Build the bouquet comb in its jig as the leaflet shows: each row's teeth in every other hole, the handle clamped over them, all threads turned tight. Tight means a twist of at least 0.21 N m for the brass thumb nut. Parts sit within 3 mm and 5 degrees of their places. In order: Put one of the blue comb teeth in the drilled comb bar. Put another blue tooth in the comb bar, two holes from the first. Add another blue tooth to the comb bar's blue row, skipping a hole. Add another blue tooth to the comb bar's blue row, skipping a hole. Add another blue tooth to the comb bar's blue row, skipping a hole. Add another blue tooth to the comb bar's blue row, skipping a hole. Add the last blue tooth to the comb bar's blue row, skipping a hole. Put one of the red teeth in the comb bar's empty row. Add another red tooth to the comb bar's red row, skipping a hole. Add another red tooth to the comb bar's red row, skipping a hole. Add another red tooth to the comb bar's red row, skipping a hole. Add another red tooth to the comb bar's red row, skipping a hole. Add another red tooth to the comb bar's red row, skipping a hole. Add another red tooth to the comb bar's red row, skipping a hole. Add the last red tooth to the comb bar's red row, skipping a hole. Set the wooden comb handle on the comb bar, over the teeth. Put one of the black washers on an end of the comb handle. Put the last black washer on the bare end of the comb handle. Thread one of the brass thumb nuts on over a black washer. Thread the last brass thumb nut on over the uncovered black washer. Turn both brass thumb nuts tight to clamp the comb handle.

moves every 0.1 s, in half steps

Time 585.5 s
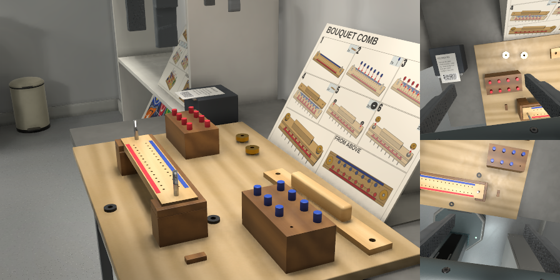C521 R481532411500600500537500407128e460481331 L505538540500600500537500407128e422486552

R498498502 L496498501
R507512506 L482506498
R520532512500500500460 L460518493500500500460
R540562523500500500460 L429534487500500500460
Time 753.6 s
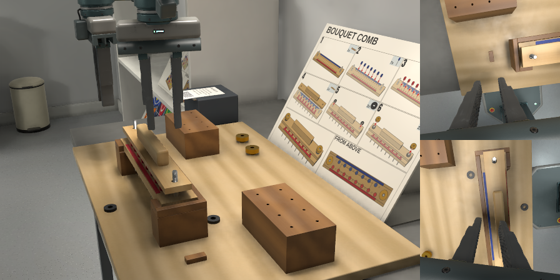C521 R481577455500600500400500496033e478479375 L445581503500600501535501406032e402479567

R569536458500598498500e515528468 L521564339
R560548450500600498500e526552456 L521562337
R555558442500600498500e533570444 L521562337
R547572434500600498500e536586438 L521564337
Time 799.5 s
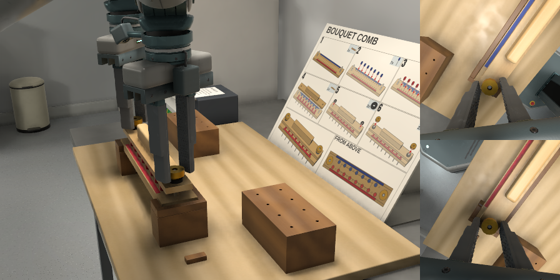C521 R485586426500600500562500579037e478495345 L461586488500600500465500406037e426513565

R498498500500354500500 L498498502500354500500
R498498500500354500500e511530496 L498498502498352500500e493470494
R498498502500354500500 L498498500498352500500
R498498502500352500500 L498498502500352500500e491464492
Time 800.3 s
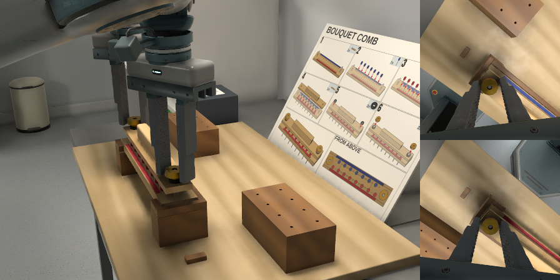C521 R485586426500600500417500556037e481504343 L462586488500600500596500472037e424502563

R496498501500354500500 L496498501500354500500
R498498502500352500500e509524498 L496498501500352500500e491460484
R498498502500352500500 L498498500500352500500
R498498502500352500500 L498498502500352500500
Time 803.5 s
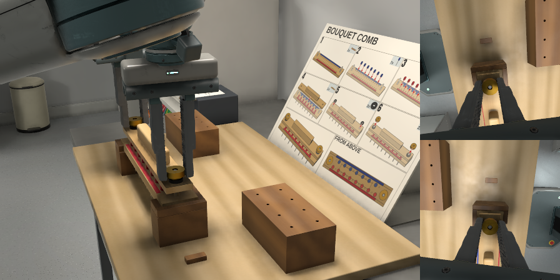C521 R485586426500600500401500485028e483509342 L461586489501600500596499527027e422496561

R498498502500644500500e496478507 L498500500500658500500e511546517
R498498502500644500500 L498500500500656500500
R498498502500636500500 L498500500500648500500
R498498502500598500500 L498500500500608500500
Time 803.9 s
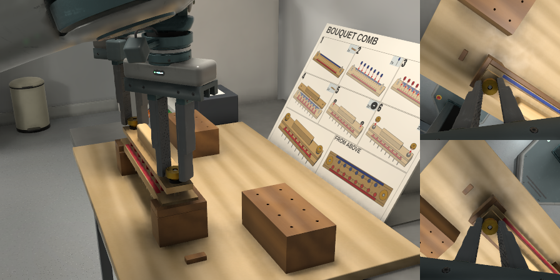C521 R485586426500600500419500559028e482506342 L461586489501600500584499446027e424503563

R498498502498556500500 L498500500500562500500
hold
hold
hold
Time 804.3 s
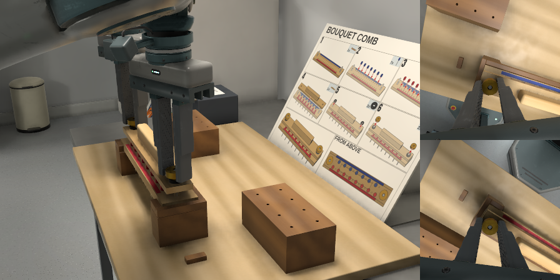C521 R485586426500600500429500571028e482505343 L461586489500600500573500432027e424506564

hold
R498498502500526498500e497490503 L496498499500526500500e502502498
R498498502500552498500 L496498499500552500500
R498498502500574498500 L496498499500574500500
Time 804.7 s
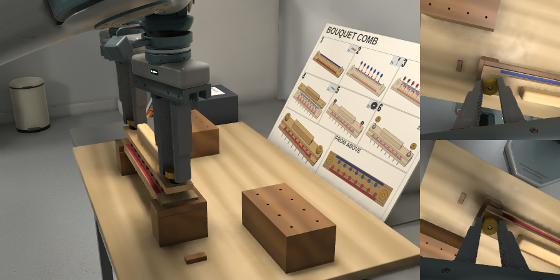C521 R485586426500600500442500581028e481504343 L461586489500600500561500421027e424506564

R498498502500578500500 L496498499500578500500
R498498502500558500500 L498498500500560500500
R498498500500534500500
hold
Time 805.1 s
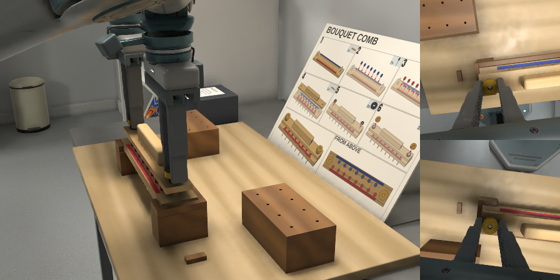C521 R485586426500600500468500595030e481503343 L462586489500600500536500407027e425509565

hold
hold
hold
R496498501500528500500e499490506 L496498499500510500500
R496498501500554500500 L496498499500518500500
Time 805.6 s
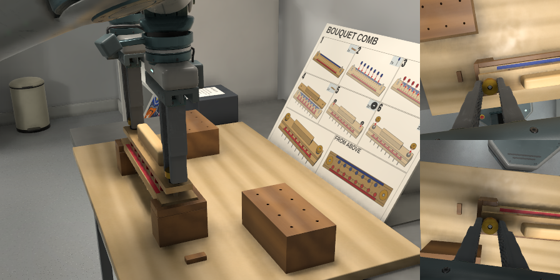C521 R485586426500600500472500596029e481502343 L462586489500600500534500406027e425509565

R498498502500574500500 L496498499500524500500
R498498502500576500500 L496498499500526500500e502504500
R498498502500558498500 L496498499500520500500
hold
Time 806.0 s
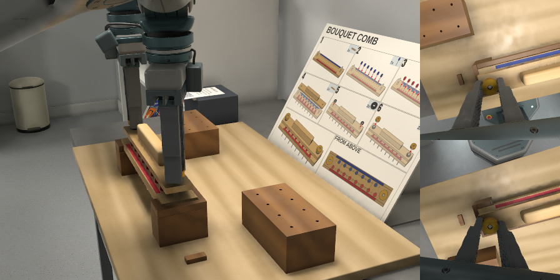C521 R485586426500600500511500599028e480500343 L461586488500600500523500403028e425509565

hold
hold
hold
hold
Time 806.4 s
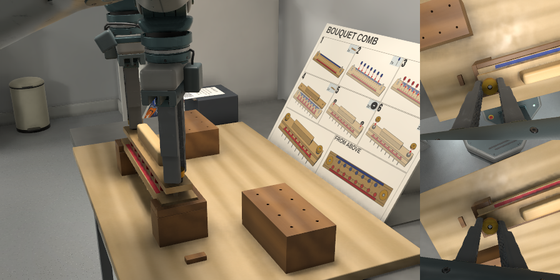C521 R485586426500600500515500599027e480500343 L461586489500600500522500402028e425509565

R498498502500532500500
R498498502500558500500e498490508
R498498502500558500500
R498498502500538500500
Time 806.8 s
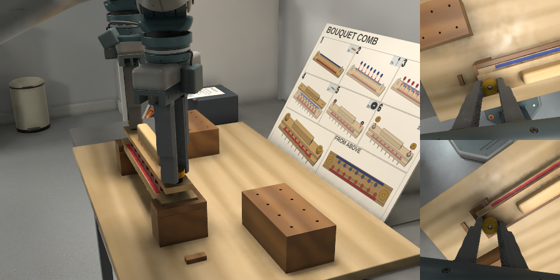C521 R485586426500600500538500592028e479498344 L461586489500600500522500402028e425509565

hold
hold
hold
hold
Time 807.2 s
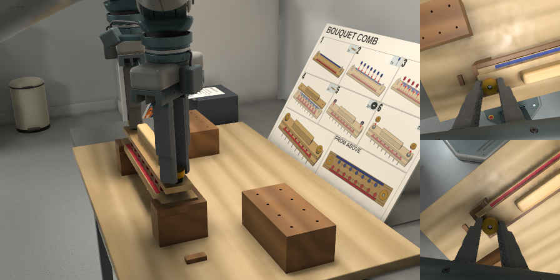C521 R485586426500600500542500591028e479498344 L461586489500600500521500402028e425509565

R498498502500502500514 L498498500500502500514
hold
hold
hold
R496482501 L496484501
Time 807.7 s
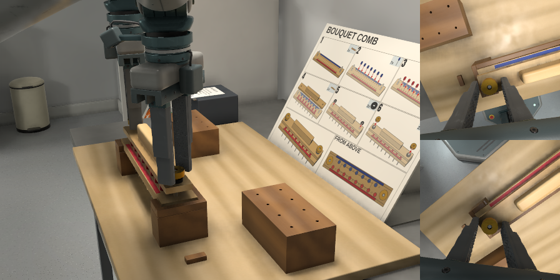C521 R485586426500600500543500590042e479498344 L462586488500600500521500402042e425509565

R496454501 L496456501
R501420488 L493422513
R509394467e463468461 L485394533e457448521
R519384439e452476436 L472384564e433448543
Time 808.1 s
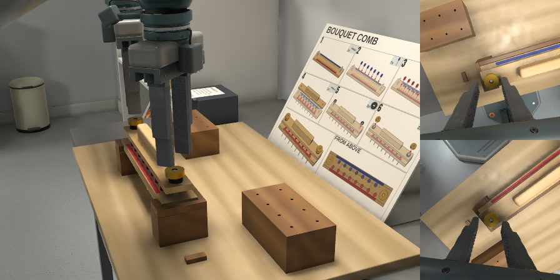C521 R485576425500600500543500590042e476494341 L461576490500600500521500402042e422504566

R530392410e446492419 L460392592e413458563
R534410399e449510415 L457412603e409476568
R531434404e458518428 L461436596e419490562
R523458429e472516451 L471458569
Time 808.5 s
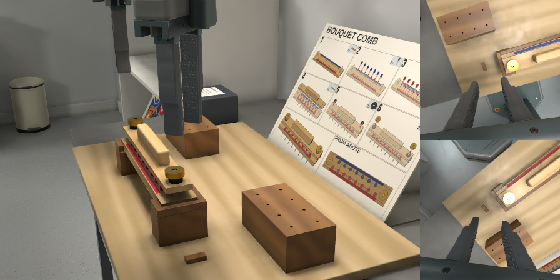C521 R490561410500600501543499590042e467495328 L455561505501600500521499402042e408498576

R513478460 L481478541
L490490518
hold
R498498498
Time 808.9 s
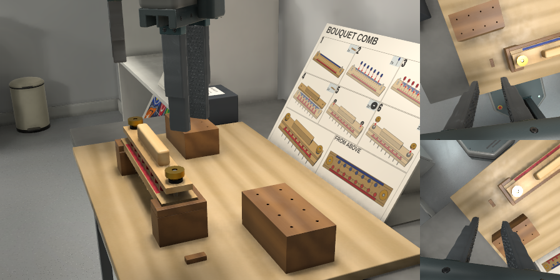C521 R492558405500600500543500590042e465496324 L453558510500600500521500402042e404498579

hold
hold
hold
hold
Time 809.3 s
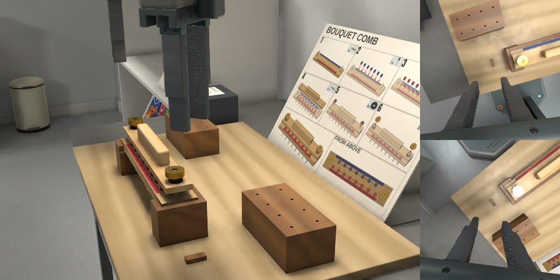C521 R492558405500600500543500590042e465496324 L453558510500600500521500402042e404498579

hold
hold
hold
hold
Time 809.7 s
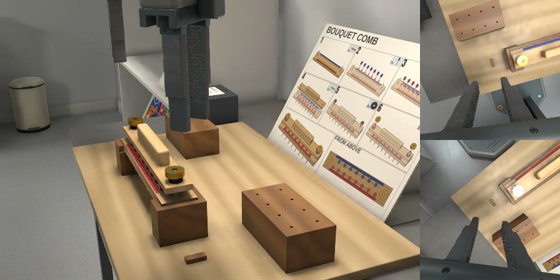C521 R492558405500600500543500590042e465496324 L453558510500600500521500402042e404498579

done
